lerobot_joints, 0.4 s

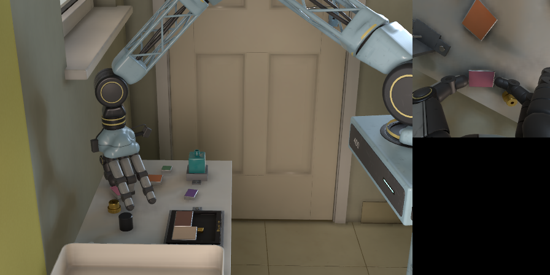R joints 47 58 36 92 -42 46 -110, 726 -273 14, -2 3 -100, -46 89 3, 54, tips 0 -39 163, 30 124 157, 0 38 166, -30 125 157. Torso joints 479. Camera 617 1187 796, -8 -91 -40, -100 9 -1
{"j1.pos": 47.0, "j2.pos": 58.1, "j3.pos": 36.1, "j4.pos": 91.9, "j5.pos": -42.1, "j6.pos": 45.9, "j7.pos": -110.1, "grip.pos": 36, "thumb_x.pos": 0.0, "thumb_y.pos": -39.3, "thumb_z.pos": 162.7, "index_x.pos": 30.3, "index_y.pos": 124.2, "index_z.pos": 157.5, "middle_x.pos": 0.0, "middle_y.pos": 38.4, "middle_z.pos": 165.6, "ring_x.pos": -30.3, "ring_y.pos": 124.9, "ring_z.pos": 156.7, "t1.pos": 478.9}

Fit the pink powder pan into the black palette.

{"j1.pos": 46.9, "j2.pos": 58.3, "j3.pos": 36.0, "j4.pos": 91.9, "j5.pos": -42.2, "j6.pos": 45.8, "j7.pos": -110.0, "grip.pos": 30, "thumb_x.pos": 0.0, "thumb_y.pos": -35.5, "thumb_z.pos": 157.7, "index_x.pos": 30.3, "index_y.pos": 123.8, "index_z.pos": 158.4, "middle_x.pos": 0.0, "middle_y.pos": 32.8, "middle_z.pos": 159.5, "ring_x.pos": -30.3, "ring_y.pos": 124.3, "ring_z.pos": 157.0, "t1.pos": 478.9}
